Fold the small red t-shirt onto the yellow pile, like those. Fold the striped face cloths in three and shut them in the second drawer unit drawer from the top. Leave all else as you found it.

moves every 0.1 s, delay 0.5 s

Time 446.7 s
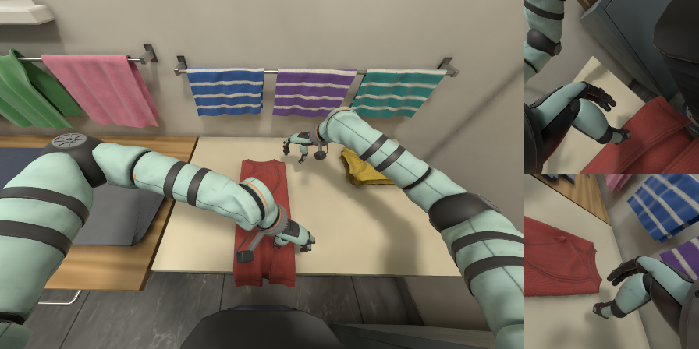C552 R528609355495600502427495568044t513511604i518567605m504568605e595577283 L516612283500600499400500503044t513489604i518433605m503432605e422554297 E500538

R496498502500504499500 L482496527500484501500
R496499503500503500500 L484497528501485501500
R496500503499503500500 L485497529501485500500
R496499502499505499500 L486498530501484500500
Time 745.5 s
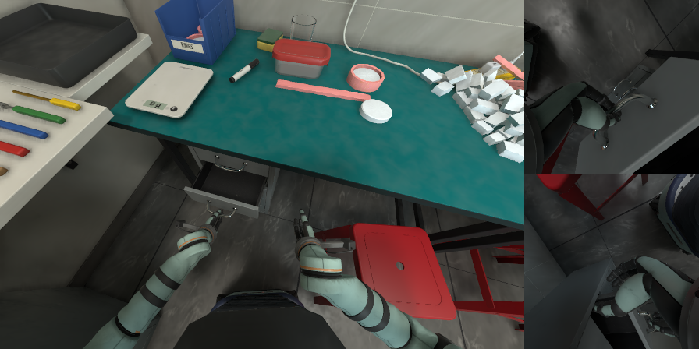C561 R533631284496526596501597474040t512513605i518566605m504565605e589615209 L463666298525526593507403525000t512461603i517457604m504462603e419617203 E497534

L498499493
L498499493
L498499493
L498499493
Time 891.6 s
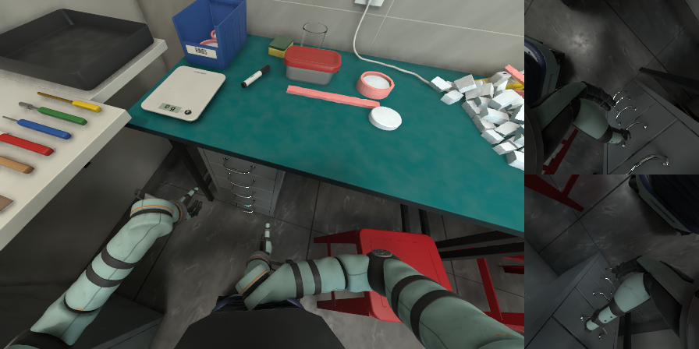C560 R508649279512524596497597476081t513490603i518589604m503589605e572611249 L451633303527542587513409540047t513490605i518431605m504431605e404609217 E497534

done
